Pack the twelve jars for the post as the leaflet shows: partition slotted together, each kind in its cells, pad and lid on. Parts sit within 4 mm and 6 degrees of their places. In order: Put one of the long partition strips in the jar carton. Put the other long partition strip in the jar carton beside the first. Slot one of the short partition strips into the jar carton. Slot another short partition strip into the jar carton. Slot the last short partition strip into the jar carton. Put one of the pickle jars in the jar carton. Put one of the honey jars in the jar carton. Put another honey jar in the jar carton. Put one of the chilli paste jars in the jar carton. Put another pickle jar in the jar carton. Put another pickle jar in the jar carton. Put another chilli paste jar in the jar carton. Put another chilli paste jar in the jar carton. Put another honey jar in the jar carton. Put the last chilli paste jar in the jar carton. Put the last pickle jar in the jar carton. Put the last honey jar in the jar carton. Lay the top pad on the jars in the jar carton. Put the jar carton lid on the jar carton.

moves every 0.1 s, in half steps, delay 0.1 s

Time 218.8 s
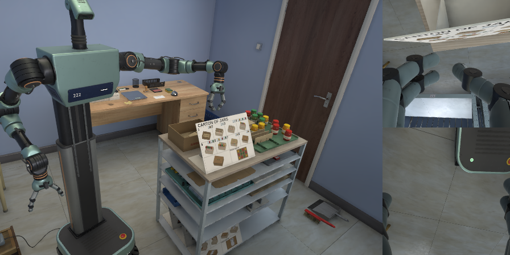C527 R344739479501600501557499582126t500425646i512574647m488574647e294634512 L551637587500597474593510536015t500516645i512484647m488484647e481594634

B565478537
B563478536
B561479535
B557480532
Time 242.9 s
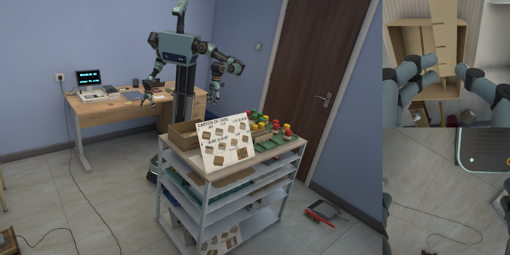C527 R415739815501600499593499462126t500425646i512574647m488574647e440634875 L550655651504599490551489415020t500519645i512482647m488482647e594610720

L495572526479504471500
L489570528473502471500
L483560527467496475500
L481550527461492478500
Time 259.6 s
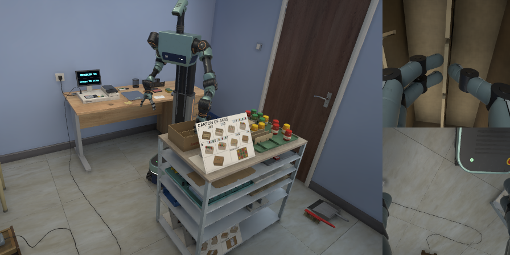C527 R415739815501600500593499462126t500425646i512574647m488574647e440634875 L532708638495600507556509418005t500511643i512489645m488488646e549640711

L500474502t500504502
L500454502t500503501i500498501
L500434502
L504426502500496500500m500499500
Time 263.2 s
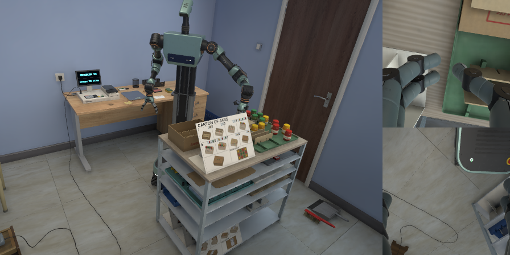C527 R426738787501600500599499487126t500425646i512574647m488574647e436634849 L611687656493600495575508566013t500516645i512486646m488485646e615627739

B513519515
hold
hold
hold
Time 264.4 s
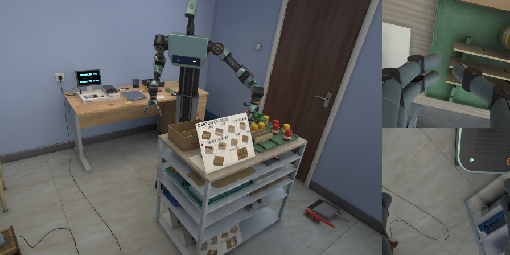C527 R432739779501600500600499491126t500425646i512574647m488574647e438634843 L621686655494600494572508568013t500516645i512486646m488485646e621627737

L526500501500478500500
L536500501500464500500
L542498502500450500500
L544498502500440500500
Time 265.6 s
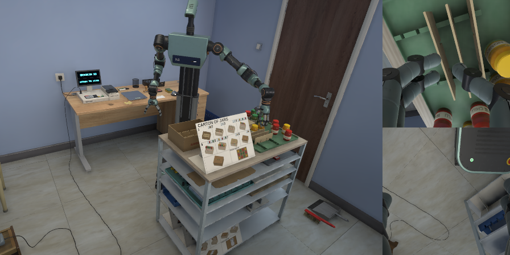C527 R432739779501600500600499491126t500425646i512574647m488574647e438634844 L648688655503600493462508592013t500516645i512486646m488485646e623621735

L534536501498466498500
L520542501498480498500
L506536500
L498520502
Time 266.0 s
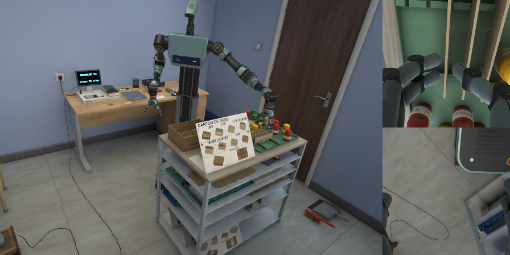C527 R432739779501600500600499491126t500425646i512574647m488574647e438634844 L654696655505600493442508581013t500516645i512486646m488485646e619624731

L498502502
hold
hold
L498514500
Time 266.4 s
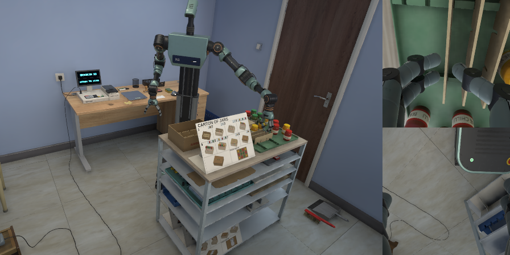C527 R432739779501600500600499491126t500425646i512574647m488574647e438634844 L654698655505600493442509581013t500516645i512486646m488485646e619624731

L498530498502502500500
L498538496
L498538496
L498532500
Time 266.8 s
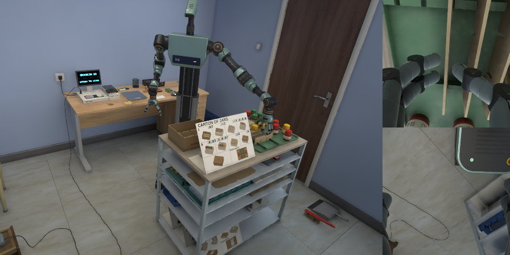C527 R432739779501600500600499491126t500425646i512574647m488574647e438634844 L654706654505600494443508582013t500516645i512486646m488485646e614626725

L498524502t500496500i500504500m500504500
Lm500505500
L498500502t500496500i500505500
Lt500496500i500505500m500505500
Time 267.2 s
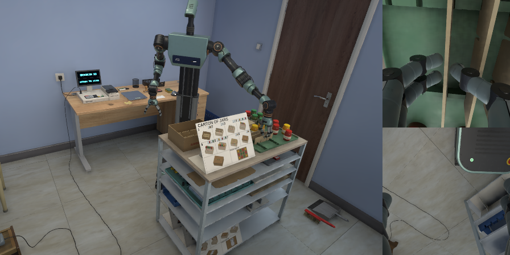C527 R432739779501600500600499491126t500425646i512574647m488574647e438634844 L654710654505600494443508582006t500512645i512489646m488489646e612626723

Lt500496500i500505500m500505500
Lt500496500i500505500m500505500
Lt500499500i500501500m500501500
Lt500490495i500508496m500507496
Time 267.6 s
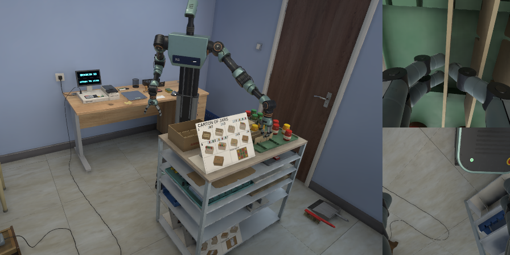C527 R432739779501600500600499491126t500425646i512574647m488574647e438634844 L654709654505600494443508582001t500510646i512492647m488492647e612626723

Lt500480489i500515492m500515492
Lt500474484i500520489m500520489
L500494502m500519490
L498482502
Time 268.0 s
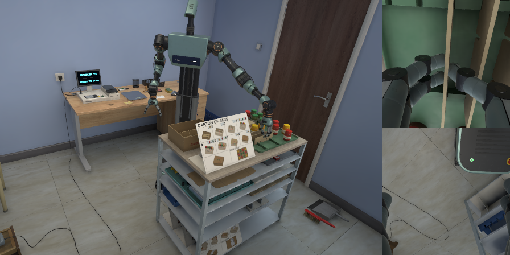C527 R432739779501600500600499491126t500425646i512574647m488574647e438634844 L654709654505600494443508582000t500508644i512493646m488493646e612626723

L498464502i500520490
L498438502
L498416504
L492406504
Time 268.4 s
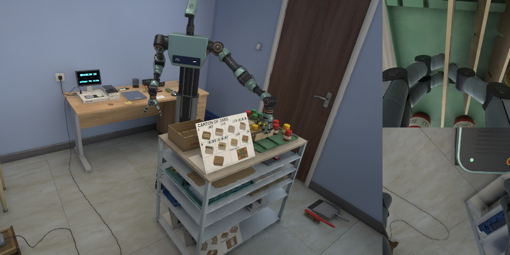C527 R432739779501600500600499491126t500425646i512574647m488574647e438634844 L654697654506600494443508582000t500508644i512493646m488493646e618624729

L482408505500504502500
L452428508500512502500
L418454511500520500500
L393478514500530500500
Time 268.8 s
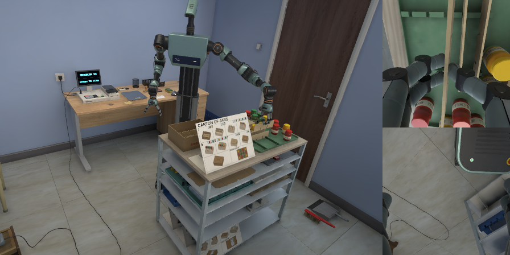C527 R432739779501600500600499491126t500425646i512574647m488574647e438634844 L644682656505600493450509586000t500508644i512493646m488493646e626619738

L379492515500538502500
L373498513502544502500
L374498509502550502500
L378498507500552502500
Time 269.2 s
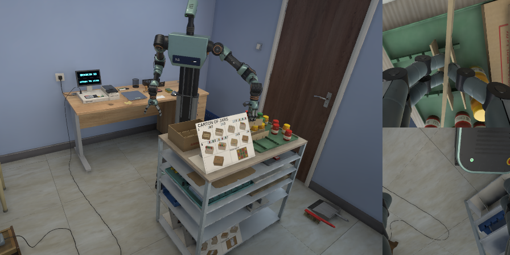C527 R432739779501600500600499491126t500425646i512574647m488574647e438634844 L618681658502600492480508598000t500508644i512493646m488493646e624624742

L374500503500556502500
L376500499500558500500
L376498495500558500500
L376496491500560500500
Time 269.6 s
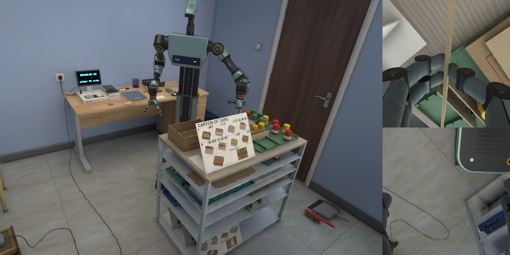C527 R432739779501600500600499491126t500425646i512574647m488574647e438634844 L591682658498600492523508597000t500508644i512493646m488493646e609639738

L379498485500560500500
L381498481502558500500
L381498479500556500500
L377498475500556500500
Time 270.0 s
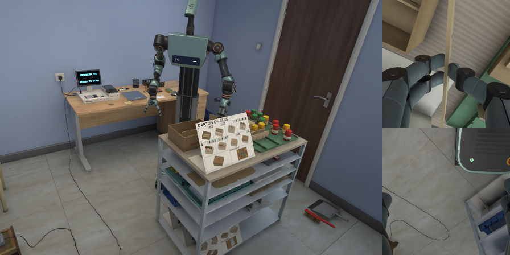C527 R432739779501600500600499491126t500425646i512574647m488574647e438634844 L564681654495600494563508578000t500508644i512493646m488493646e582650731

L379500471500554500500
L383498467500548500500
L385498467500544500500
L389498467498538500500
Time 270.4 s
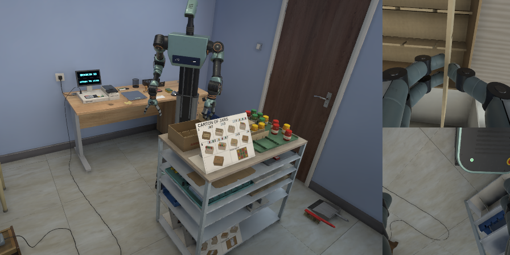C527 R432739779501600500600499491126t500425646i512574647m488574647e438634844 L537682646493600497587508549000t500508644i512493646m488493646e555649722

L403498470498530500500
L425498475498522502500
L451498484498514502500
L478498495
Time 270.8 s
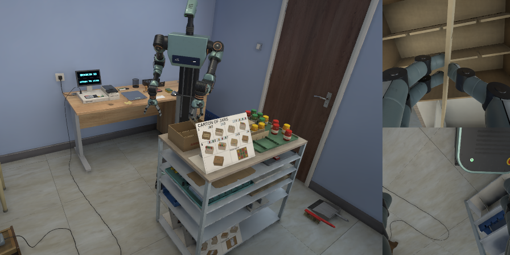C527 R432739779501600500600499491126t500425646i512574647m488574647e438634844 L520682641492600497594508533000t500508644i512493646m488493646e542644718

hold
hold
hold
hold
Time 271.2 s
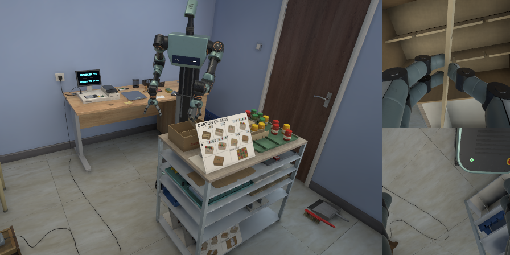C527 R432739779501600500600499491126t500425646i512574647m488574647e438634844 L520682641492600497594509532000t500508644i512493646m488493646e541643717

L502498500
L504498500
hold
hold
hold
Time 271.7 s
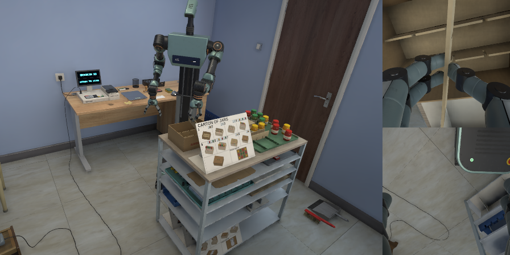C527 R432739779501600500600499491126t500425646i512574647m488574647e438634844 L520682640492600497594509532000t500508644i512493646m488493646e541643717

L502510502500500502500
L502522502500498504500
L502530502500488504500
L502534502500478502500
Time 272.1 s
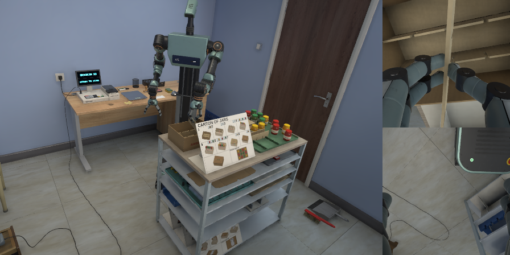C527 R432739779501600500600499491126t500425646i512574647m488574647e438634844 L520685640490599497593510534000t500508644i512493646m488493646e543644718

L502534504500468500500t500477487i500521489m500520490
L500532504500464500500
L500542502500476500500
L500556502498490500500
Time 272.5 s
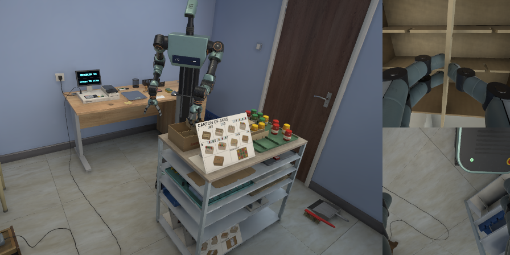C527 R432739779501600500600499491126t500425646i512574647m488574647e438634844 L520693640491599495583510555000t500508644i512493646m488493646e543646720

L502554502
L502544502
L502530502
L502522502
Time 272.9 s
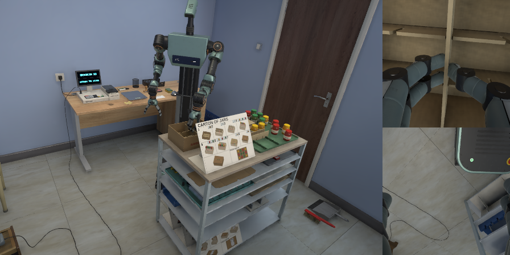C527 R432739779501600500600499491126t500425646i512574647m488574647e438634844 L520704640491599494582510556000t500508644i512493646m488493646e543647721

L500518502
L500514502500500500500
L502508502
hold
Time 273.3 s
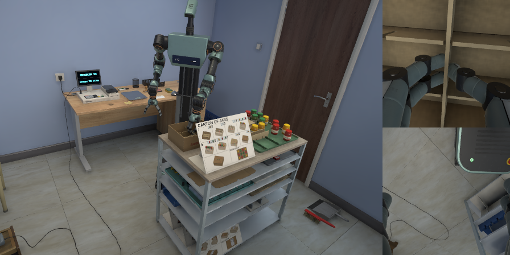C527 R432739779501600500600499491126t500425646i512574647m488574647e438634844 L520708640491599494582510556000t500508644i512493646m488493646e544647721

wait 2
Lt500488494i500511495m500510495
Lt500501500i500501500m500501500
Lt500501500i500499500m500499500
Lt500502500i500497500m500497500
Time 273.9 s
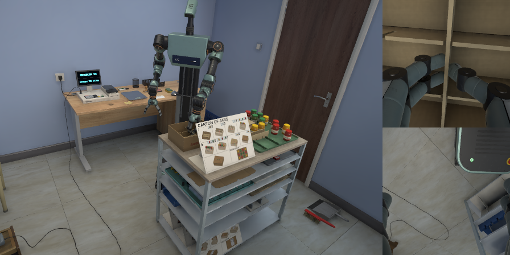C527 R432739779501600500600499491126t500425646i512574647m488574647e438634844 L520708641491599494582511556001t500510645i512492647m488492646e544647721

Lt500503500i500496500m500496500
Lt500505500i500494500m500494500
Lt500505500
hold
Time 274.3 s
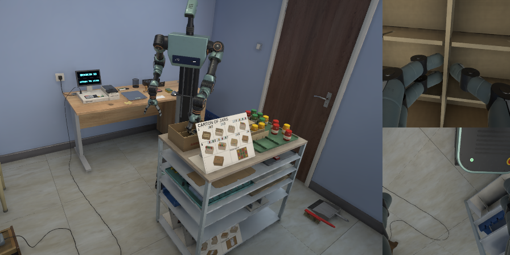C527 R432739779501600500600499491126t500425646i512574647m488574647e438634844 L520709641491599494582510556011t500515645i512487646m488487646e544647721

Li500498500
hold
L500490502
L500474502t500500501
L500452502
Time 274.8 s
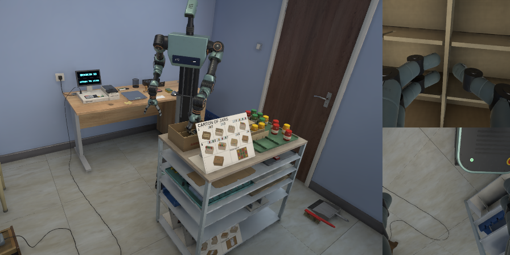C527 R432739779501600500600499491126t500425646i512574647m488574647e438634844 L520707641491599494582510556014t500516645i512485646m488485646e544647721

L500430502
L508426502
L520430505500496500500
L546448510502490500500
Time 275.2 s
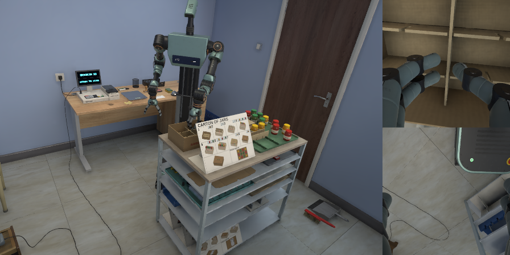C527 R432739779501600500600499491126t500425646i512574647m488574647e438634844 L521693641491599494582511557014t500516646i512485647m488485646e544647721

L579472515502482500500
L607490518500472500500
L621496523500464500500
L621498523502460500500
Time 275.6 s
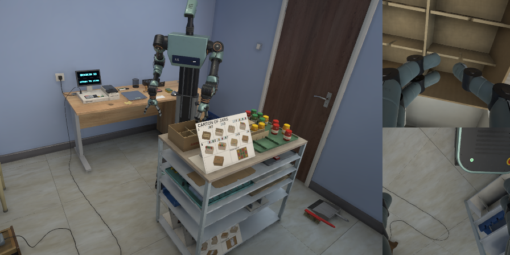C527 R432739779501600500600499491126t500425646i512574647m488574647e438634844 L539688644492599493571511569014t500516646i512485647m488485646e560651724

L623500523502456500500
L621498521500454500500
L617498521500452500500
L619498523502448500500
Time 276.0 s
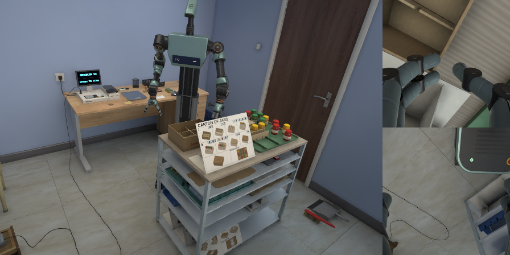C527 R432739779501600500600499491126t500425646i512574647m488574647e438634844 L566688648495599491544510589014t500516646i512485647m488485646e584649730

L621498523502448500500
L619498521500448500500
L619498523500448498500
L621498523500448498500
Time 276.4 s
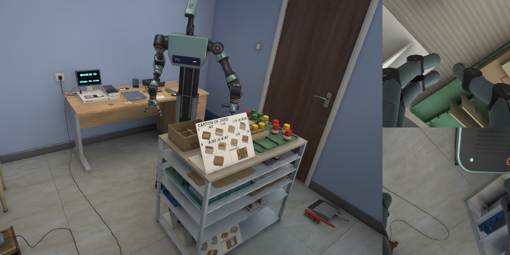C527 R432739779501600500600499491126t500425646i512574647m488574647e438634844 L593688653499600491506509599014t500516646i512485647m488485646e607640737

L619498521500450500500
L621498521500450500500
L617498521500456500500
L621498523500458500500
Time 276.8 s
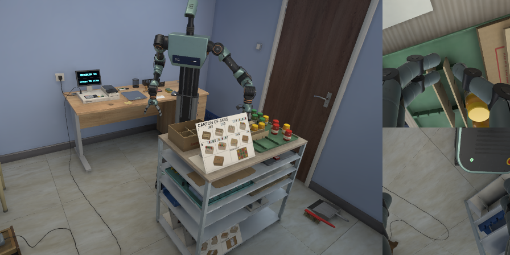C527 R432739779501600500600499491126t500425646i512574647m488574647e438634844 L620688657503600492468509594014t500516646i512485647m488485646e623626742

L617500521500464500500
L603510518500472500500
L579528515500480500500
L552542510500488498500
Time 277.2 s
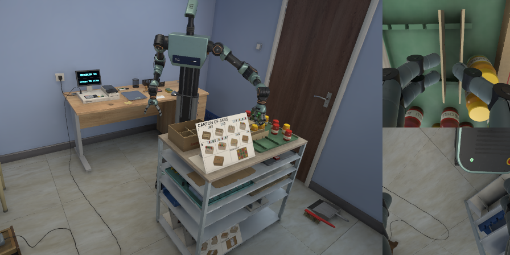C527 R432739779501600500600499491126t500425646i512574647m488574647e438634844 L644690661504600493446508584014t500516646i512485647m488485646e627619742

L520546505
L502534502
hold
hold
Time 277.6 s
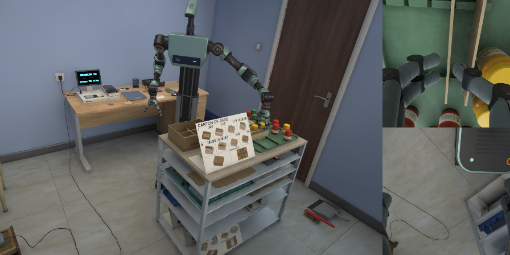C527 R432739779501600500600499491126t500425646i512574647m488574647e438634844 L649699662505600493443508582014t500516646i512485647m488485646e624623741

hold
hold
L498498500
L498500500
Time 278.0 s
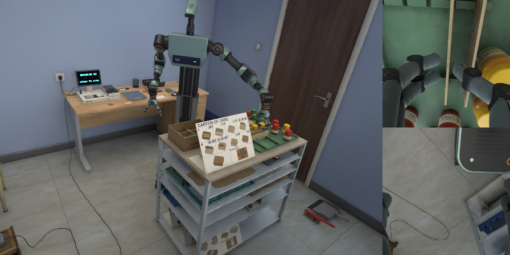C527 R432739779501600500600499491126t500425646i512574647m488574647e438634844 L649699662505600493443509582014t500516646i512485647m488485646e624623741

L496514500
L496528500500498500500
L496534500
L498536500
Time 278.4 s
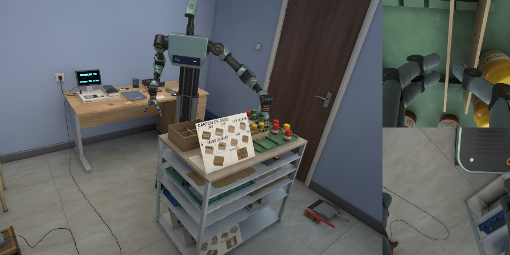C527 R432739779501600500600499491126t500425646i512574647m488574647e438634844 L649704662505600493443508581014t500516646i512485647m488485646e621626739

L498532502
L498522502t500495500i500504500m500504500
L498510502t500494500i500505500
Lt500494500m500504500
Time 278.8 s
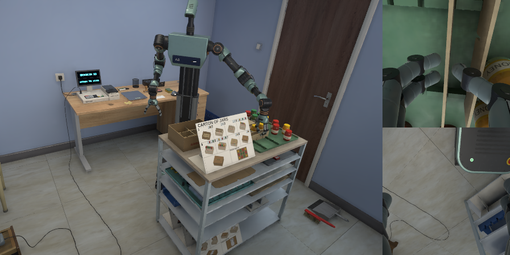C527 R432739779501600500600499491126t500425646i512574647m488574647e438634844 L649710662505600493443508581008t500513646i512488647m488488646e618629737

Lt500494500i500505500m500505500
Lt500494500i500505500
Lt500499500i500505500m500505500
Lt500494497i500504498m500504498
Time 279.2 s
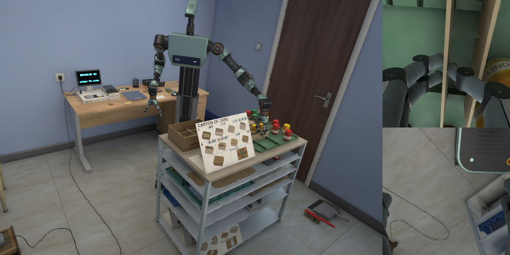C527 R432739779501600500600499491126t500425646i512574647m488574647e438634844 L648710662505600493443509581001t500509647i512491647m488491647e619629738

Lt500484491i500512494m500511494
Lt500474484i500518490m500517490
Lt500473483i500519489m500519490
L498494500t500474484i500520490
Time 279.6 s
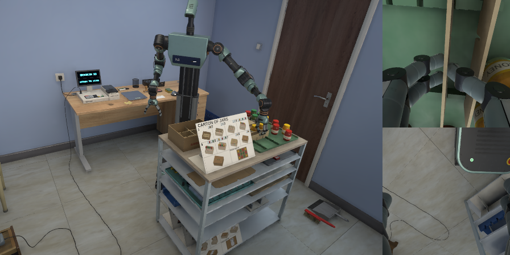C527 R432739779501600500600499491126t500425646i512574647m488574647e438634844 L649710662505600493443508581000t500507645i512492646m488492646e619629738

L498482500
L498464500
L500440502
L500422502
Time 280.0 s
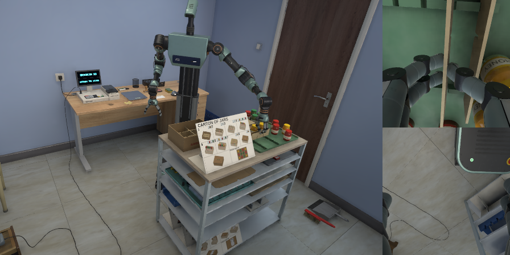C527 R432739779501600500600499491126t500425646i512574647m488574647e438634844 L649703662505600493443509581000t500507645i512492646m488492646e622626740

L494408502
L482406499500504500500
L454424492502510502500
L425450485502518502500
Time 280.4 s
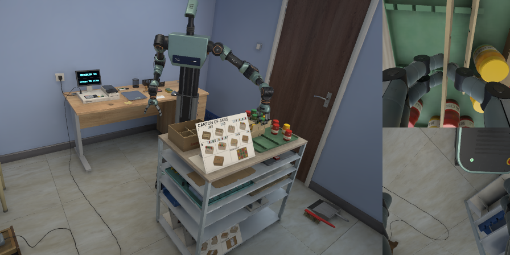C527 R432739779501600500600499491126t500425646i512574647m488574647e438634844 L644685661505600493446508583000t500507645i512492646m488492646e630615743

L401474478500526500500
L387490477500532500500
L379498475500538500500
L381498475500542500500
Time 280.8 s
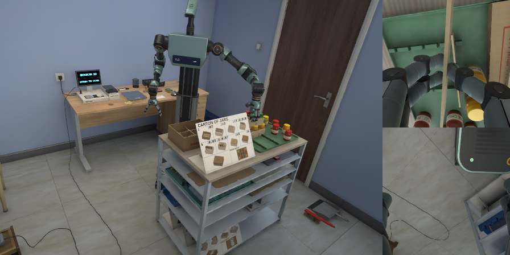C527 R432739779501600500600499491126t500425646i512574647m488574647e438634844 L621682656503600492467509594000t500507645i512492646m488492646e623625740

L383498475500546500500
L383498475500548500500
L381498475500550500500
L379498475500554500500
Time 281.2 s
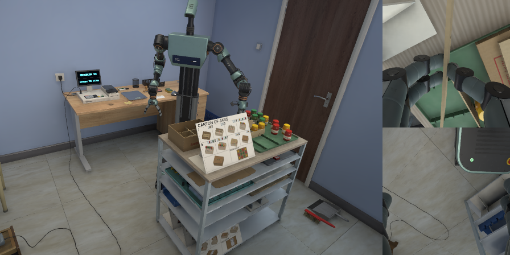C527 R432739779501600500600499491126t500425646i512574647m488574647e438634844 L595682650500600492502508600000t500507645i512492646m488492646e605639732

L381498475500554500500
L383498477500554500500
L383498477500554500500
L383498475500554500500
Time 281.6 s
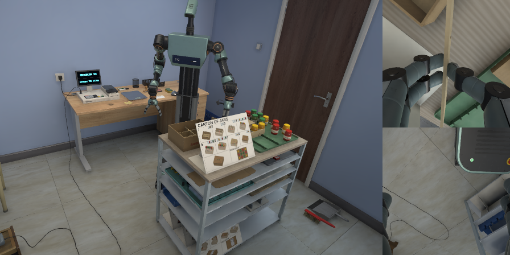C527 R432739779501600500600499491126t500425646i512574647m488574647e438634844 L569682644497600493542508590000t500507645i512492646m488492646e582647724

L383498475500552500500
L381498475500552500500
L383498477500550500500
L383498477498548500500
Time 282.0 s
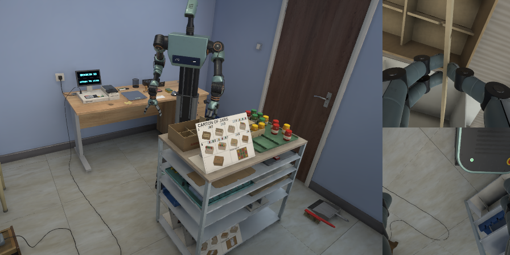C527 R432739779501600500600499491126t500425646i512574647m488574647e438634844 L543682639494600495573508567000t500507645i512492646m488492646e559646717

L383498475498544502500
L383498475500540502500
L393498478500532500500
L399498480498528500500
